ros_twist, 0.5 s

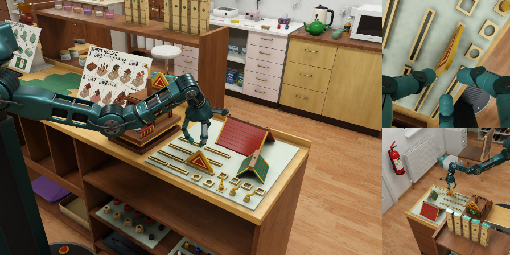R 561 383 991, 1 0 -100, -19 -98 0, 31, tips 0 -24 153, 21 12 152, -21 12 152. Base. Camera 981 -550 1627, -38 78 -50, 90 44 2

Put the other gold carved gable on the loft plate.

twist: {linear: {x: -0.003, y: -0.008, z: -0.032}, angular: {x: 0.00, y: 0.01, z: 0.07}}
gripper: {position: 0.031}
thumb: {thumb_x: 0.000, thumb_y: 0.000, thumb_z: 0.000}
index: {index_x: 0.000, index_y: 0.000, index_z: 0.000}
middle: {middle_x: 0.000, middle_y: 0.000, middle_z: 0.000}
cmd_vel: {linear: {x: 0.000, y: 0.000}, angular: {z: 0.000}}
